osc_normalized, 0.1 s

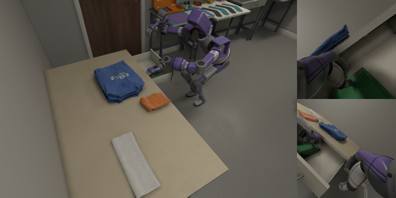R 552 -285 902, 20 4 -98, 96 20 21, 52, tips 15 13 124, 21 80 126, 4 81 125, -13 81 121. L 775 56 707, 42 0 -91, -91 0 -42, 27, tips 15 -26 124, 21 -68 125, 4 -68 125, -13 -68 122. Base. Camera 1366 1096 1697, -34 -59 -73, -88 48 2

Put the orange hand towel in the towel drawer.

[0.000, 0.000, 0.000, 0.000, 0.000, 0.000, -0.09, 0.000, 0.000, 0.000, 0.000, 0.000, 0.000, 0.000, 0.000, 0.000, 0.000, 0.000, 0.000, -0.008, -0.003, 0.021, 0.000, 0.000, 0.000, 0.41, -0.002, 0.009, 0.000, 0.000, -0.006, 0.000, 0.000, -0.006, 0.000, 0.000, -0.006, 0.000, 0.000, 0.000, 0.000]
